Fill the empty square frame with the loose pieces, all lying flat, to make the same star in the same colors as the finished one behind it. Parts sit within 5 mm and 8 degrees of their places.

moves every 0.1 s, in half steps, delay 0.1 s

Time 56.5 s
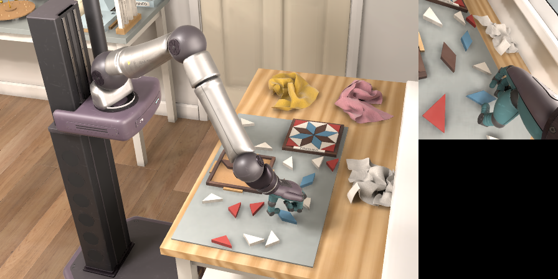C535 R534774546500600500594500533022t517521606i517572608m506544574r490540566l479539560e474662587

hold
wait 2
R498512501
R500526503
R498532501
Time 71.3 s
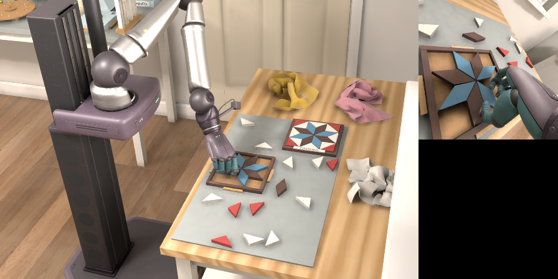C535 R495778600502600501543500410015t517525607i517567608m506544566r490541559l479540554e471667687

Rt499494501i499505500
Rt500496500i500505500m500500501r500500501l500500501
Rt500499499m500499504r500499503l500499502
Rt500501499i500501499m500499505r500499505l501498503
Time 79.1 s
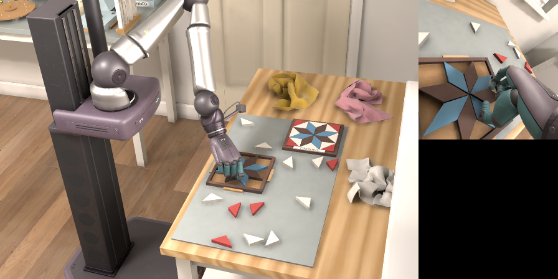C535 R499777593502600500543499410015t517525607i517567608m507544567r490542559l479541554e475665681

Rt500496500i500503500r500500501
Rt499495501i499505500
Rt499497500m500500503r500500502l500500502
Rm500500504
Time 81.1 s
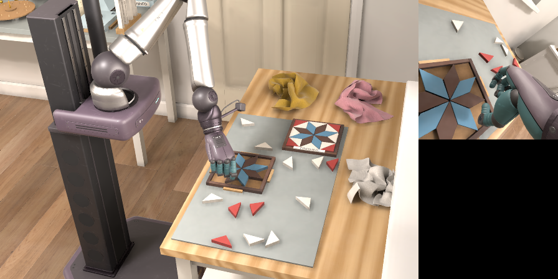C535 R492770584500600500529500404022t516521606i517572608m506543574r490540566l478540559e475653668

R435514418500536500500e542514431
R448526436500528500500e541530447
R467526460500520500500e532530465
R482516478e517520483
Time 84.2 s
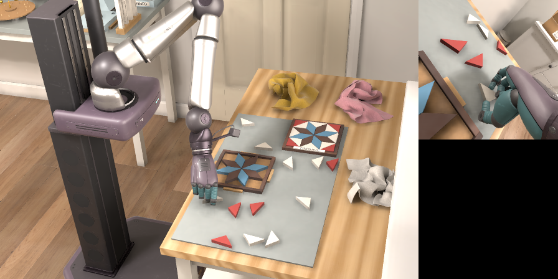C535 R482779571500600500509500400014t517526606i517567608m507543569r491541561l479541555e486665659

R497480500
R499472498
R507466503499498498500
R520464508500492500500
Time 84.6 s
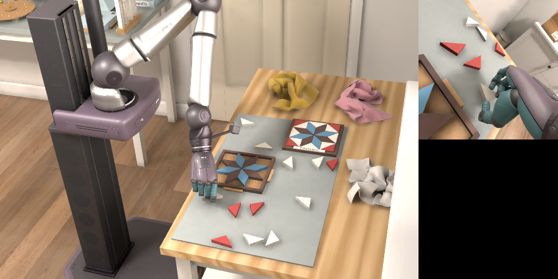C535 R483775571500600500509500400014t517526607i517567608m507543569r491541561l479541555e484660658

R541466520500484500500
R564468531500478500500
R581476538500474500500
R590484541500472500500
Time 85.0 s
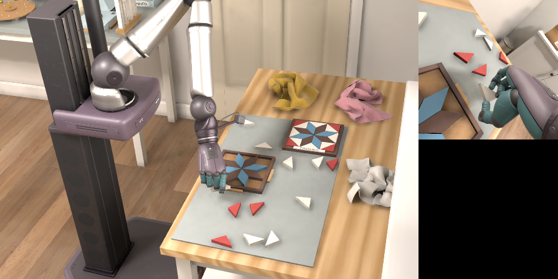C535 R492770576500600500520500402014t517526607i517567608m507543569r491541561l479541555e478651659

R592496543500470500500
R590508541500470500500
R581518538500472497500
R562524529500478497500
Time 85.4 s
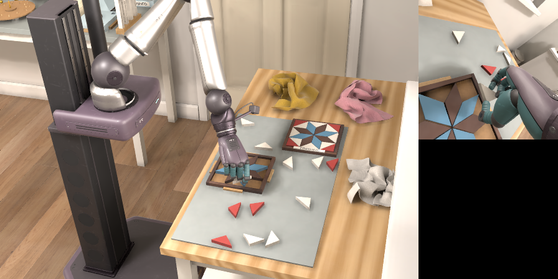C535 R507771583500600500537500407014t517526607i517567608m507543569r491541561l479541555e477650660

R541522520500484500500
R520514511500492500500
hold
hold
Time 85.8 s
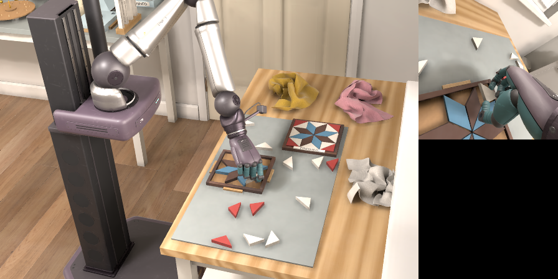C535 R513774586500600500543500410014t517526607i517567608m507543569r491541561l479541555e479655663

hold
R499506498e506506498
R499512498e508512501
R497512500
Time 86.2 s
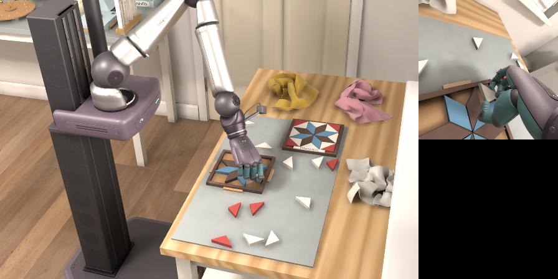C535 R513775586500600500543500410014t517526607i517567608m507543569r491541561l479541555e480655663

R497508502500502500500
R495504506
R494502509
R493502507
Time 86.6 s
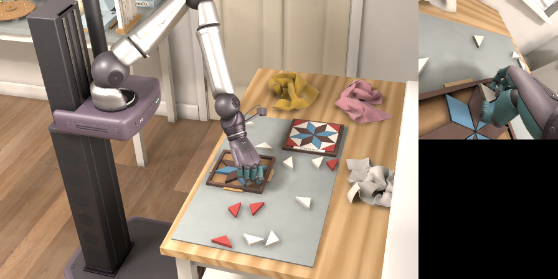C535 R513776587500600500542500409014t517526607i517567608m507543569r491541561l479541555e480657664

R495502503
R497504500
Rt500501500
Rt500501500i500499500
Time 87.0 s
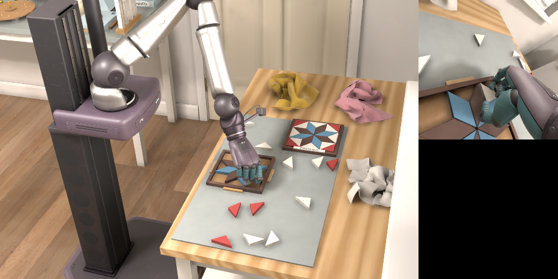C535 R512777587500600500542500409014t517526607i517567608m507543569r491541561l479541555e480658665

R497500500t500499500i500501500
R497500500t500497500i500504500
Rt499494501i499505500
Rt499497500i499505500m500500501r500500501l500500501
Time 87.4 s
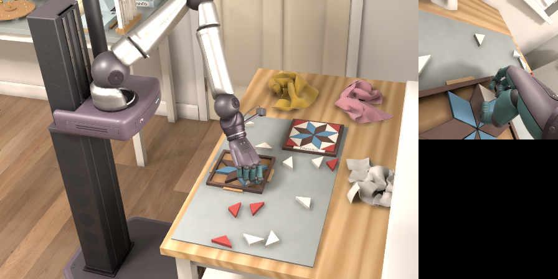C535 R512777587500600500542500409019t517522607i517570608m507543569r491541561l479541555e480658665

Rm500500503r500500502l500500502
Rt500500499
Ri500500499m500500503r500500502l500500502
Rm500500503r500500502
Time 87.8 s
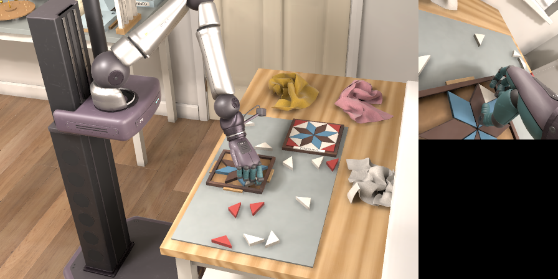C535 R512777587500600500542500409022t516521606i517573608m507543573r491541564l478541558e480658665

hold
Rr499500502l500499501
hold
Rr500499501
Rl501499501
R497494500
R497484500
R496474488502504499500
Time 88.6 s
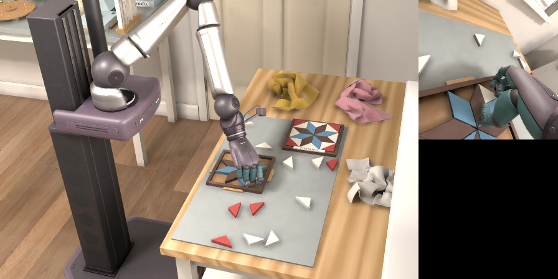C535 R512776587500600500542500409022t517521606i517573607m507543574r490540566l479539559e480657665

R495470465502514499500
R493472434500526500500
R493474407500536500500
R492476388500542500500e496460363
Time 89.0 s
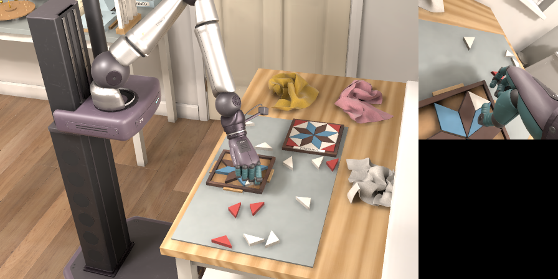C535 R512772579500600500531500405022t517521606i517573607m507543574r490540566l479539559e479648650

R489480380500546500500e495474364
R488488379500548500500
R490492378500548500500
R488498376500548500500
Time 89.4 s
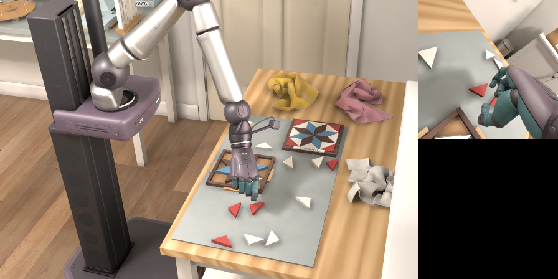C535 R511769558500600500503500400022t516521606i517573607m507543574r490540566l479539559e478645628

R488502376500548500500
R487510377500548500500
R488514379499548498500
R489520390499544498500e496550397
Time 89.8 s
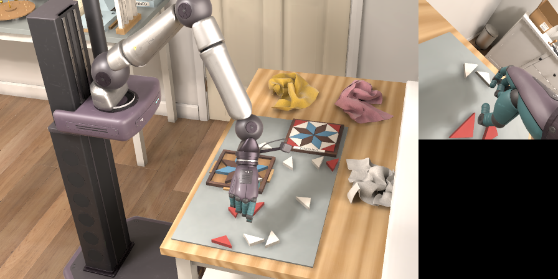C535 R509770537500600500475500403022t516521606i517573607m507543574r490540566l479539559e478651609

R492522413499536498500e494546411
R495518440500524500500e495536437
R495510469500512500500
hold
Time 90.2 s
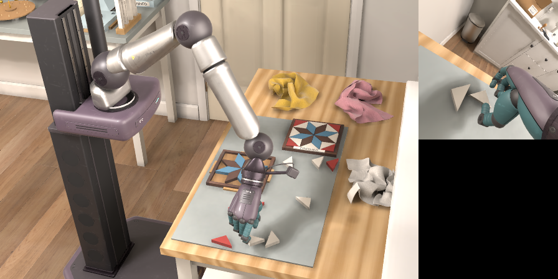C535 R508774524500600500459500409022t517521606i517573607m507543574r490540566l479539559e478657597

hold
hold
R500514500
R500526500
R500532500
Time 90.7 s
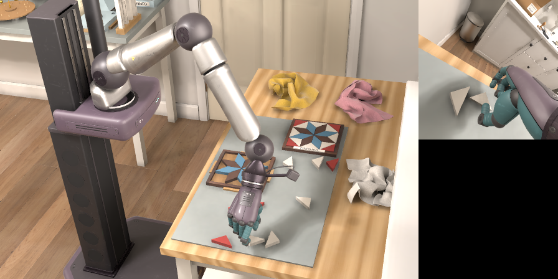C535 R508775524500600500459500409022t517521606i517573607m507543574r490540566l479539559e478659597

R498524501
R498514501
hold
hold
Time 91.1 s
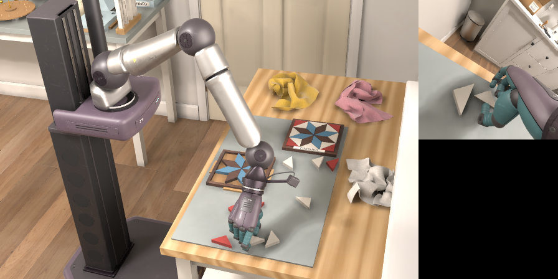C535 R508779524500600500459500409022t516521606i517573607m507543574r490540566l479539559e480661596

Rt501505500i501495500
hold
Ri500495500
Rt500502500i500495500
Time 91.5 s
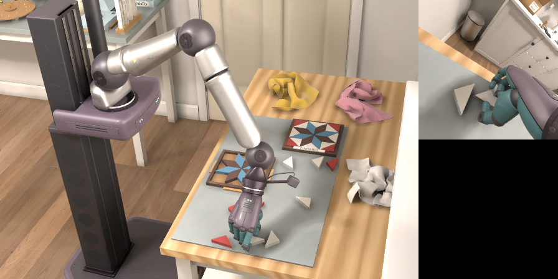C535 R509779524500600500459500409015t517525606i517568607m507543574r490540566l479539559e480661596

hold
Rt499499499i500499499
Ri500499499m500500498r500501498l500501498
Rt500502499i500497499m500500497r500500497l500500498
Rm500500497l500500497
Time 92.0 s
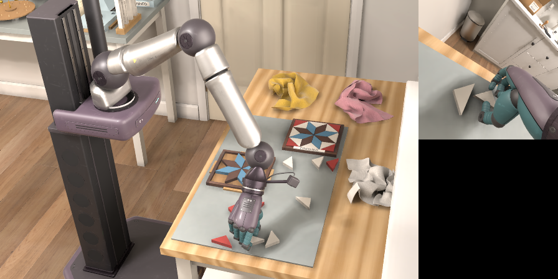C535 R509779524500600500459500409015t517524606i517566607m507543573r490540565l479539558e480661596

Rm500500497r500500497l500500498
Rl500501498
Rm500500498
Rr500501499
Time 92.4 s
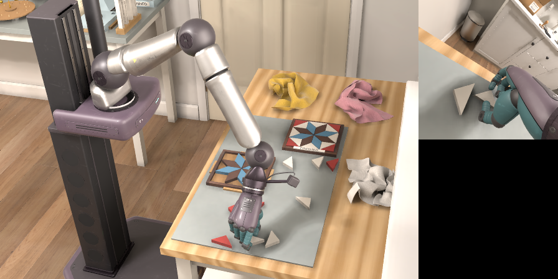C535 R509779524500600500459500409014t517525606i517567608m507543569r490540561l479540555e480661596

R498496501
R498490501
R498480501
R498472501
R498468514500496500500
